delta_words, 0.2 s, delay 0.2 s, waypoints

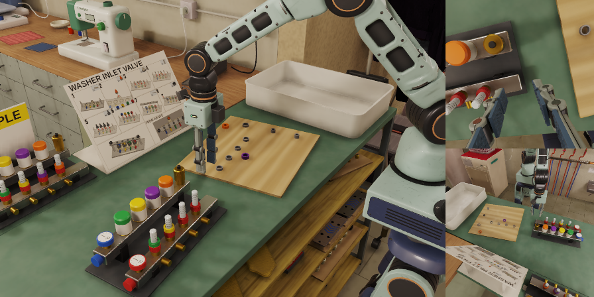R -51 611 948, 0 100 0, 48 0 88, 43. Base. Camera 765, -1 52 86, 100 1 0

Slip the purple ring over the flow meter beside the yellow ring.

R right 44 down 8 away 89 tipaway 0 B500500500
